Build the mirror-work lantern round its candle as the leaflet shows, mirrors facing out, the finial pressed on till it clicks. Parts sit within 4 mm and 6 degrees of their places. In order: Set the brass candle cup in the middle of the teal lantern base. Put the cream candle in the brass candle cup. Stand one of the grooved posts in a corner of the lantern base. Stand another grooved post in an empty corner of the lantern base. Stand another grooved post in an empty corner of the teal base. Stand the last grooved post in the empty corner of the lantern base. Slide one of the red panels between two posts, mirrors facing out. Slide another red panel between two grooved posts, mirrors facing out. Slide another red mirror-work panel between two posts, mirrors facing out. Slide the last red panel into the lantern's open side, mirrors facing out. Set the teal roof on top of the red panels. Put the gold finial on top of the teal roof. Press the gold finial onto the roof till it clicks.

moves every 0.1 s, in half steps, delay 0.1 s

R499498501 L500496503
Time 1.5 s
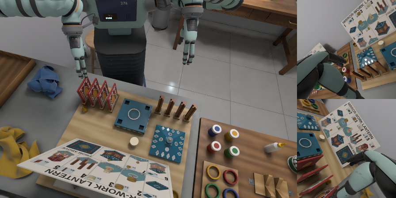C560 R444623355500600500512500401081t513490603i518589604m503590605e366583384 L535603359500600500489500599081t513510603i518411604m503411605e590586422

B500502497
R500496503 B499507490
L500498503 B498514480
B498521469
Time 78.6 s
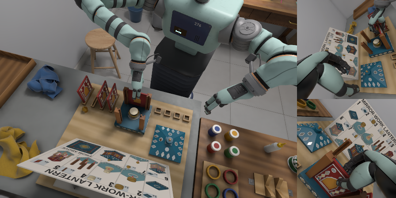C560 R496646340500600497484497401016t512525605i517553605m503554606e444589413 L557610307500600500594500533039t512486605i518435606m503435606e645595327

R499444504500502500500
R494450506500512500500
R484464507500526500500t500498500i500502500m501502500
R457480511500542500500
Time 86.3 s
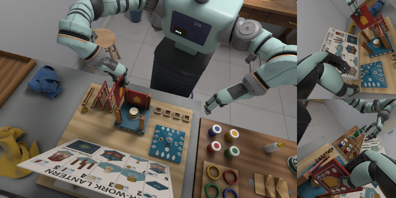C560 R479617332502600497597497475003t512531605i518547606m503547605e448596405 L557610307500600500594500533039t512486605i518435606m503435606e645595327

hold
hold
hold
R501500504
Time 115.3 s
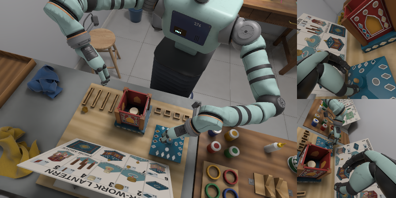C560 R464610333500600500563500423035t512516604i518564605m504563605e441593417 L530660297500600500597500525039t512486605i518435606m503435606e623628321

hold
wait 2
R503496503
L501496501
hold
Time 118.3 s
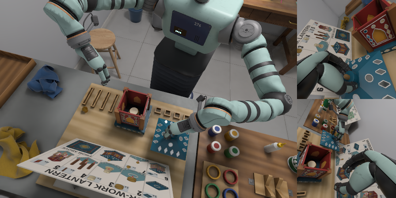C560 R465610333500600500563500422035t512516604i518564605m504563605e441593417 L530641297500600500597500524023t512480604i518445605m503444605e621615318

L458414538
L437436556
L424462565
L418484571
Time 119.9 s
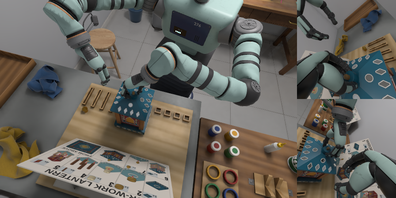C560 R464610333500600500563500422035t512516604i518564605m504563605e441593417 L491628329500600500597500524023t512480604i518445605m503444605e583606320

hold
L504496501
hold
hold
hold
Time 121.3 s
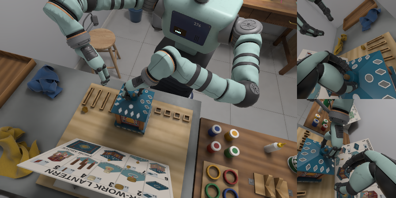C560 R464610333500600500563500422035t512516604i518564605m504563605e441593417 L491632329500600500597500524023t512480604i518445605m503444605e584608320

L504502501
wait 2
L501500501t502486497i500510497m500504499
Lt501494499i500504499m500502499
Lt500501500i500499500m500499500
Lt500501500
Lt500502500i500498500m500498500
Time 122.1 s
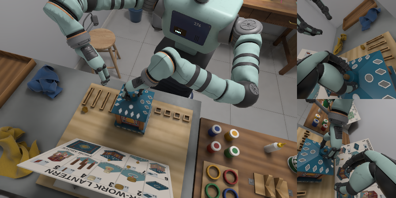C560 R464610333500600500563500422035t512516604i518564605m504563605e441593417 L492633329500600500597500524026t513481604i518443606m503443605e584609320

Lt500502500i500498500m500498500
Lt500504500i500496500m500496500
hold
Lt500501500i500496500m500497500
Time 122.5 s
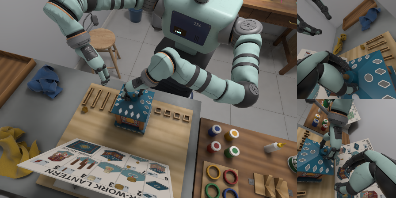C560 R464610333500600500563500422035t512516604i518564605m504563605e441593417 L492633329500600500597500524033t512485604i518440606m503439605e584609320

hold
hold
hold
R497506503500504500500 L503486500
R491518503500510500500 L504472501
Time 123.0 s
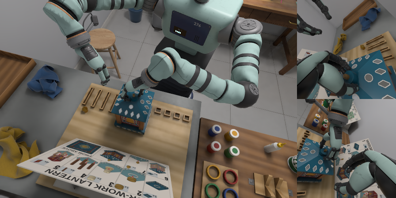C560 R464611333500600500562500422035t512516604i518564605m504563605e441594417 L492632329500600500597500524035t512485604i518437606m503438605e584608320

R479536504500520500500 L504454501
R469554505500528500500 L508440500
R460570505500534500500 L527452493500498500500
R455578505500538500500 L550474482500494500500
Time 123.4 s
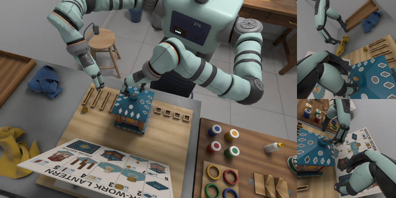C560 R457623334500600500545500411035t512516604i518564605m504563605e437599423 L494622328500600500597500525035t512484604i518437606m503438605e586602319

R456580504500540500500 L570492471500492500500
R456580504499540501500 L584506466500492500500
R455582505500540503500 L582512467500492500500
R452582505501542501500 L571514473500494500500e567520494
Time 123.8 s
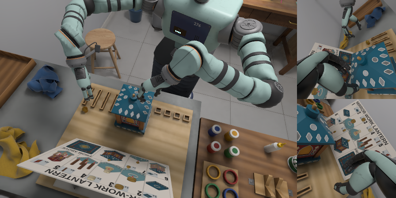C560 R446642334500600501515501401035t512516604i518564605m504563605e435607430 L510623321499600499595501531035t512484604i518437606m503437605e602603316

R453582504500542500500 L550514482501496499500e542520498
R456582504499540501500 L527512490
R462576504499536501500 L513506496
R469564505499532501500
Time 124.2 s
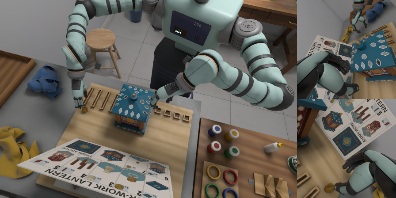C560 R436660335501600500485501401035t512516604i518564605m504564605e434614432 L518626318500600500595500533035t512484604i518437606m503437605e610605316

R482544504499524501500
R494526503500514500500
R501512501
hold
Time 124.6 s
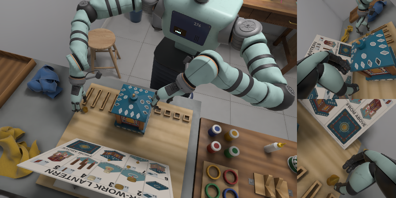C560 R433668335501600500473500404035t512516604i518564605m504563605e435617432 L518626318500600500595500533035t512484604i518437606m503437605e610605316

R501496501
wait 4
R503494500
hold
hold
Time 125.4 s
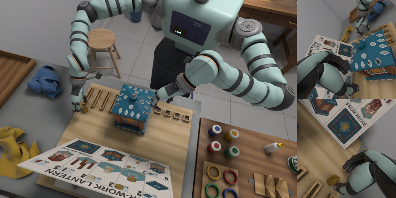C560 R433668335501600500473500404035t512516604i518564605m504563605e435617432 L518626318500600500595500533035t512484604i518437606m503437605e610605316

hold
R501508501
R501520501t500503500i500497500m500498500
R501530501t500506500i500495500m500495500
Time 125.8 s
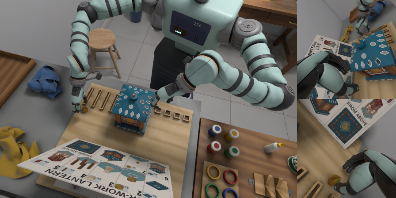C560 R433670335501600500473500404035t512516604i518563605m504563605e435618431 L518626318500600500595500533035t512484604i518437606m503437605e610605316

R501536501i500495500
R501532501t500504500i500495500m500495500e506514492
R503524503t500504500i500495500m500495500
R503512503500502503500i500495500
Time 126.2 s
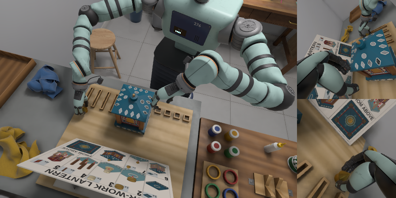C560 R433678335501600500473500404022t512522604i518557605m504557605e436621431 L518626318500600500595500533035t512484604i518437606m503437605e610605316

Rt500504500i500495500m500495500
R501496501500500500500t500504500i500495500m500495500
Rt500499500i500494500m500495500
Rt500502499i500498499m500500499
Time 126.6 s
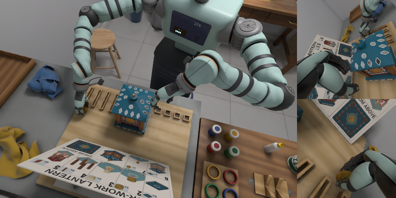C560 R433678335500600500473500404017t512523605i518552606m503553606e436622431 L518626318500600500595500533035t512484604i518437606m503437605e610605316

Rt501508498i499497498m500500499
R501494501t501511497
R501484501i499496499m500498500
R501468501t501507498i500495499m500497499
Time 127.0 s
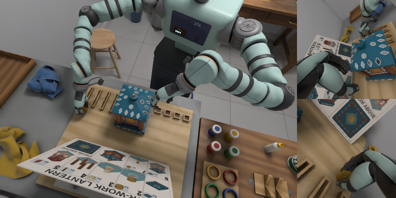C560 R433677335500600500473500404015t513525604i517553605m503554605e436621431 L518626318500600500595500533035t512484604i518437606m503437605e610605316

R501444501
R503420500i500494498
R504404501
R503394503
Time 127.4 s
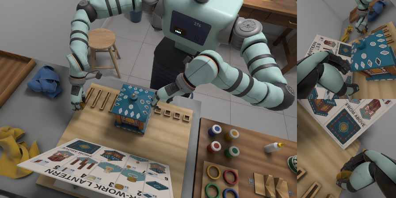C560 R433661335500600500473500404015t513525604i518552605m503553605e434613432 L518626318500600500595500533035t512484604i518437606m503437605e610605316

R501390501
R504390501
R514392500
R527398496
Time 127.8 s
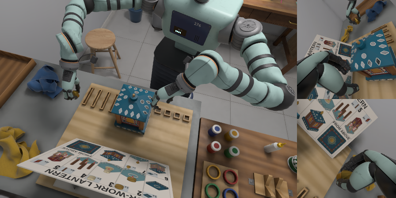C560 R434638335500600500473500404015t513525604i518552605m503553605e434602431 L518626318500600500595500533035t512484604i518437606m503437605e610605316

R551412495
R576432493
R592456489
R602476487
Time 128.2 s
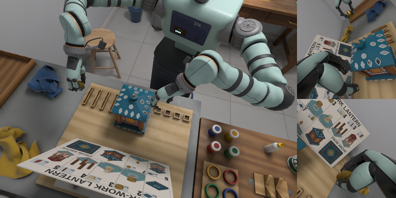C560 R449623333500600500473500404015t513525604i518552605m503553605e437594426 L518626318500600500595500533035t512484604i518437606m503437605e610605316

R606486489
R606490489e525476454
R606492489
R605492487
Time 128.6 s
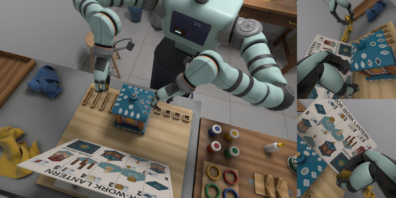C560 R473621330500600500472500404015t513525604i518552605m503553605e442589416 L518626318500600500595500533035t512484604i518437606m503437605e610605316

R598496489
R584500491
R557506495
R533510499t500507499i500496499
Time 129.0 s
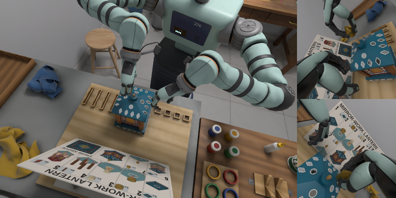C560 R491622328500600500472500404015t513525604i518552605m503553605e449586407 L518626318500600500595500533035t512484604i518437606m503437605e610605316

R513506502
R503500503
hold
hold
hold
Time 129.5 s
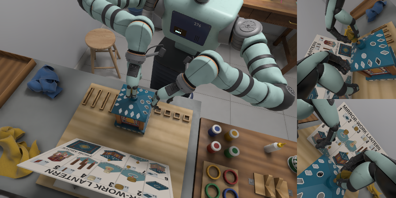C560 R493623328500600500473500404015t512525604i518552605m503553605e449587406 L518626318500600500595500533035t512484604i518437606m503437605e610605316

R500500506
R500506506
R500508506
R501508504
R500508503
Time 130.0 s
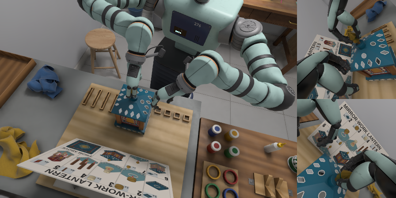C560 R492625328500600500473500404015t512525604i518552605m503553605e449588406 L518626318500600500595500533035t512484604i518437606m503437605e610605316

R500508503
R500508503
R501508501
hold
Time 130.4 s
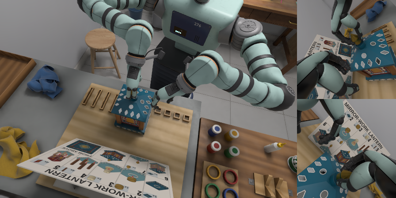C560 R492628328500600500473500404015t512525604i518552605m503553605e448589406 L518626318500600500595500533035t512484604i518437606m503437605e610605316

R500498503
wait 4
R500498503
hold
hold
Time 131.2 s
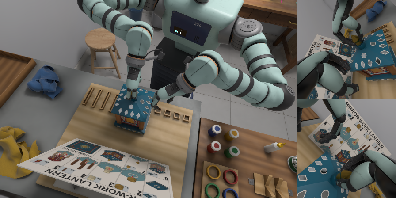C560 R492628328500600500473500404015t512525604i518552605m503553605e448589406 L518626318500600500595500533035t512484604i518437606m503437605e610605316

R500498503t501511497i499493498m500496499
Rt502523491i499485494m500492497
Rt504534482i498477489m501488494
Rt505536480i498476488m501487494
R500500503t505536480i498476488m501486494
R500502503i497476488m500485493
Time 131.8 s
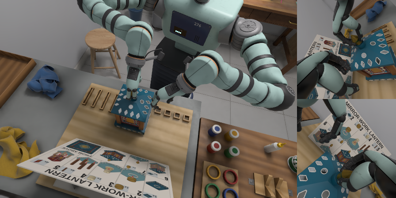C560 R492628328500600500473500404011t512528604i519550605m504553605e448590406 L518626318500600500595500533035t512484604i518437606m503437605e610605316

R500504503
R500506503
R500508503
R499510501
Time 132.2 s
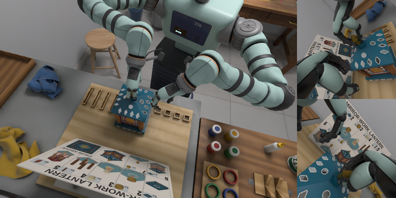C560 R493629328500600500473500404011t511528604i518550605m502553605e448590406 L518626318500600500595500533035t512484604i518437606m503437605e610605316

R499510501
R499512504
R497514503
Rt505533481i499483491m503483492
